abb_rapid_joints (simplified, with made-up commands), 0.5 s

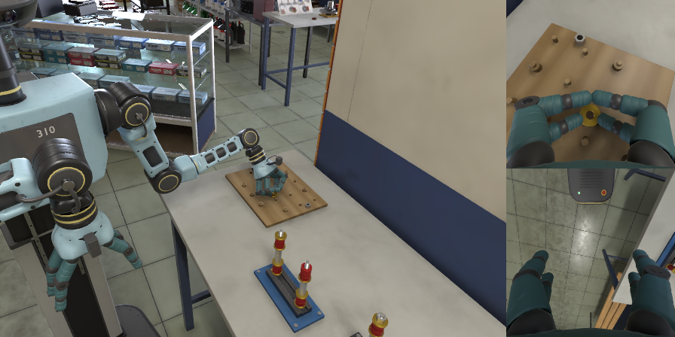R joints 100 19 -83 99 101 -99 -9, 412 -8 292, 0 0 -100, 0 100 0, 112, tips 19 -66 131, 19 66 131, -19 66 131, -19 -66 131. L joints -6 12 81 93 44 -87 25, 233 646 23, 61 13 -78, 20 -98 0, 0, tips 19 8 105, 19 -6 104, -19 -17 110, -19 17 109. Torso joints 787. Base. Camera 883 -94 802, -60 57 -57, 67 74 3
T_ROB_R: MoveAbsJ [99.6,19.4,-83.1,98.6,100.6,-98.5,-9.4], v10, fine, tool0;
T_ROB_R: g_MoveTo 111.7;
T_ROB_R: Set_thumb [18.6,-65.8,131.2];
T_ROB_R: Set_index [18.6,65.7,131.2];
T_ROB_R: Set_middle [-18.6,65.7,131.2];
T_ROB_R: Set_ring [-18.6,-65.7,131.2];
T_ROB_L: MoveAbsJ [-6.5,11.7,81.3,92.7,44.0,-86.9,25.3], v10, fine, tool0;
T_ROB_L: g_MoveTo 0.0;
T_ROB_L: Set_thumb [18.6,8.1,105.2];
T_ROB_L: Set_index [18.6,-6.1,103.8];
T_ROB_L: Set_middle [-18.6,-17.2,109.6];
T_ROB_L: Set_ring [-18.6,16.6,109.4];
Set_torso [786.7];
Set_base [0.0,0.0,0.0];

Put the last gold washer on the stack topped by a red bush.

T_ROB_R: MoveAbsJ [99.6,19.5,-83.1,98.6,100.6,-98.5,-9.5], v10, fine, tool0;
T_ROB_L: MoveAbsJ [-3.4,9.6,74.6,108.1,40.3,-94.4,37.3], v150, fine, tool0;
T_ROB_L: Set_thumb [18.6,8.4,105.2];
T_ROB_L: Set_index [18.6,-5.2,103.2];
T_ROB_L: Set_middle [-18.6,-3.3,100.5];
T_ROB_L: Set_ring [-18.6,2.8,100.7];
Set_base [0.0,0.1,0.0];
